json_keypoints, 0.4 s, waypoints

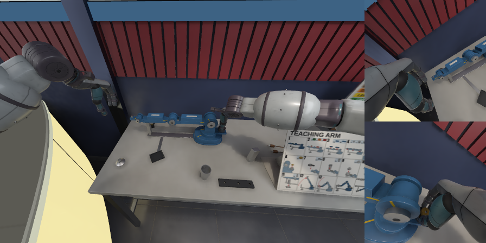R 800 -223 965, 3 1 -100, 96 -27 3, 24, tips 20 35 153, 31 79 154, 6 79 154. L 659 380 1173, 0 -1 -100, -100 0 0, 59, tips 22 -18 153, 30 -97 155, 6 -97 155. Base. Head 3 39. Camera 187 5 1482, 78 4 -63, 5 -100 0
{"right": {"points": [796.4, -224.4, 1085.0, 778.9, -217.6, 964.5, 821.2, -229.4, 965.7], "thumb": [19.6, 34.8, 153.1], "index": [30.5, 79.0, 154.4], "middle": [5.7, 79.3, 153.6]}, "left": {"points": [658.7, 380.8, 1293.1, 619.8, 379.9, 1173.0, 698.4, 380.1, 1173.2], "thumb": [21.9, -18.1, 153.4], "index": [29.5, -96.9, 154.9], "middle": [5.7, -97.3, 154.5]}, "base": [0.0, 0.0, 0.000], "head": [0.053, 0.681]}

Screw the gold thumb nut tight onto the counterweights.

{"right": {"points": [794.8, -225.9, 1085.5, 777.5, -229.5, 964.8, 820.9, -219.8, 966.4], "thumb": [19.6, 34.8, 152.1], "index": [29.9, 79.5, 154.3], "middle": [5.7, 79.5, 153.5]}, "left": {"points": [658.2, 380.3, 1293.5, 619.4, 379.5, 1173.4, 697.9, 379.7, 1173.7], "thumb": [21.9, -17.6, 153.4], "middle": [5.8, -96.5, 154.5]}, "base": [0.1, -0.1, 0.000]}
